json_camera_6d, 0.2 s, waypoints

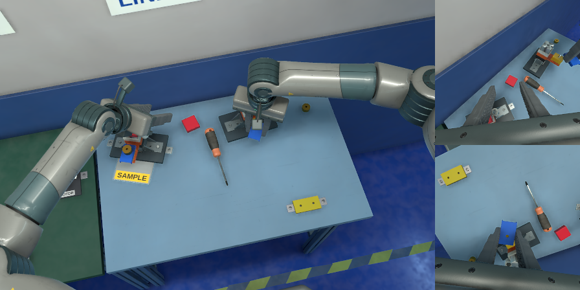R 109 -45 1112, 3 39 92, -95 -28 15, 33. L -160 -85 1072, 37 -13 92, 88 38 -30, 56. Base. Camera 1123, -3 -43 -90
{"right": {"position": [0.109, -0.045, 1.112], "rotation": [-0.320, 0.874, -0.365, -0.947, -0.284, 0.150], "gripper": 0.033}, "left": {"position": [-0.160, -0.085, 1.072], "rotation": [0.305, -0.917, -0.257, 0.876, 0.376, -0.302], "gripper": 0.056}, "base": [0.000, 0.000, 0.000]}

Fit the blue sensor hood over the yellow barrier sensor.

{"right": {"position": [0.114, -0.074, 1.121], "rotation": [0.045, 0.922, -0.385, -0.999, 0.047, -0.004], "gripper": 0.029}, "left": {"position": [-0.160, -0.084, 1.072], "rotation": [0.305, -0.917, -0.257, 0.876, 0.376, -0.302], "gripper": 0.056}, "base": [0.000, 0.000, -0.001]}
